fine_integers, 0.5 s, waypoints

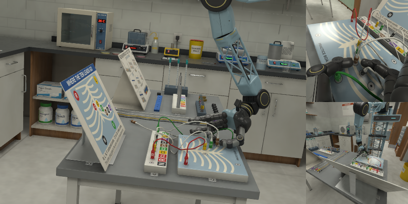R 450 -149 843, 69 52 -50, 66 -74 13, 17, tips 0 -21 158, 30 125 157, 0 19 160, -30 127 155. Camera 908 1138 1298, -15 -96 -24, -99 13 9
45033,-14871,84310,-23258,-9821,-14125,1704,0,-2112,15801,3034,12502,15667,0,1922,16038,-3034,12694,15472

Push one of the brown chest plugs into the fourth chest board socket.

45190,-14701,85440,-23847,-10046,-13243,1623,0,-2097,15818,3034,12515,15698,0,1823,15989,-3034,12519,15646
